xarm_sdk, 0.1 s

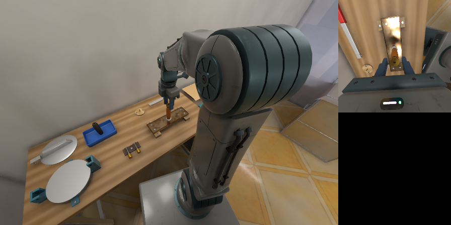R 433 -3 145, -1 1 -100, -96 -27 1, 40. Camera -1 127 580, 65 -20 -74, -29 -96 0
arm.set_servo_cartesian([432.8, -2.8, 144.9, 179.4, 0.6, -74.1])
arm.set_gripper_position(310)

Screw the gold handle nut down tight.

arm.set_servo_cartesian([432.9, -2.8, 144.8, 179.8, 0.5, -45.0])
